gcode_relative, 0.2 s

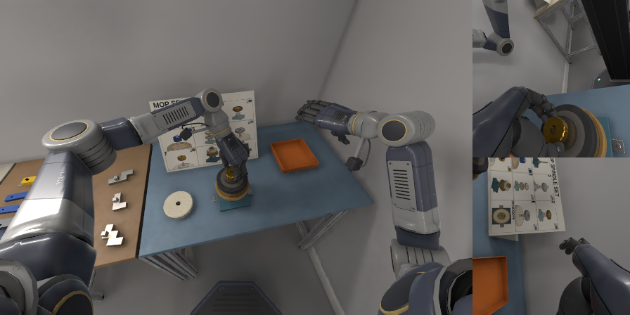R 561 -279 260, 59 -20 -78, 54 82 20, 96, tips 15 -36 106, 21 130 107, 4 130 108, -13 131 104, -31 125 83. L 464 12 156, 0 1 -100, 72 70 1, 32, tips 13 -22 124, 24 -70 126, 6 -69 125, -10 -40 59, -21 -40 53. Base. Head 0 49. Camera 112 -2 637, 66 0 -75, 0 -100 0

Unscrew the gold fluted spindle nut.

T1 G91 G1 X-0.1 Y0.3 Z0.1
T2 G91 G1 X0.5 Y0.3 Z0.2 A0.0 B0.0 C22.4 S17.7
T2 M100 (thumb) -0.1 6.7 2.6
T2 M100 (index) 0.1 -1.6 0.1
T2 M100 (middle) 0.1 -2.7 0.6
T2 M100 (little) -0.4 -1.0 -1.3
